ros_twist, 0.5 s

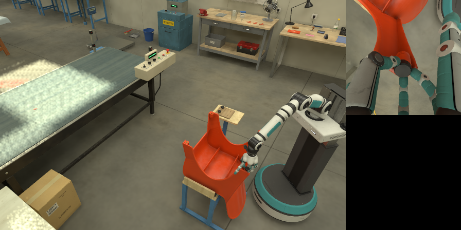R 710 202 487, 0 0 -100, -50 87 0, 27, tips 0 -23 146, 98 -32 141, 12 17 146, -12 18 147, -103 -33 137. Base. Camera 1503 1125 1840, -20 -76 -62, -97 25 0

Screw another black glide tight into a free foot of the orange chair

twist: {linear: {x: 0.000, y: 0.000, z: 0.000}, angular: {x: 0.00, y: 0.00, z: -0.26}}
gripper: {position: 0.012}
thumb: {thumb_x: 0.000, thumb_y: 0.000, thumb_z: 0.000}
index: {index_x: -0.002, index_y: 0.000, index_z: 0.002}
middle: {middle_x: 0.000, middle_y: 0.000, middle_z: 0.000}
ring: {ring_x: 0.000, ring_y: 0.000, ring_z: 0.000}
little: {little_x: 0.016, little_y: 0.005, little_z: 0.009}
cmd_vel: {linear: {x: 0.000, y: 0.000}, angular: {z: 0.000}}
